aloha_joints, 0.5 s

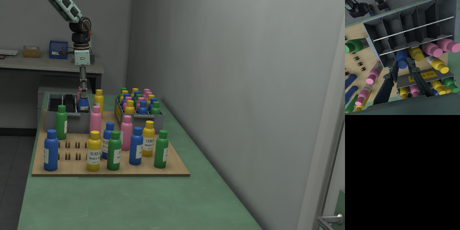R joints -7 29 25 105 -20 44 42, 484 214 168, 10 0 -99, -1 100 0, 28. Torso joints 406. Base. Camera 425 -1547 609, 24 93 -28, 97 -22 11
[-0.123, 0.504, 0.429, 1.839, -0.357, 0.775, 0.730, 0.20, 0.406, 0.000, 0.000, 0.000]

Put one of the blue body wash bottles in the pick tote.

[-0.136, 0.529, 0.413, 1.851, -0.374, 0.738, 0.745, 0.00, 0.406, 0.000, 0.000, 0.000]
